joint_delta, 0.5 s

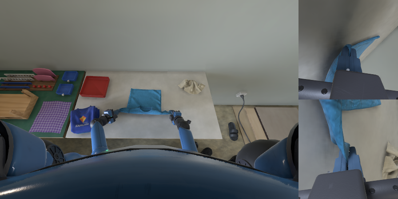R joints 0 -14 81 24 -22 -108, 464 -180 51, 72 15 -68, 69 -7 72, 7. L joints 28 -6 71 58 -51 29, 470 254 49, 66 -40 -63, 73 15 67, 3. Torso joints 838. Base. Camera 94 0 964, 47 0 -88, 1 -100 0

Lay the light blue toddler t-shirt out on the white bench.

R499490479524521474497 L509488488504514473501 B500500500
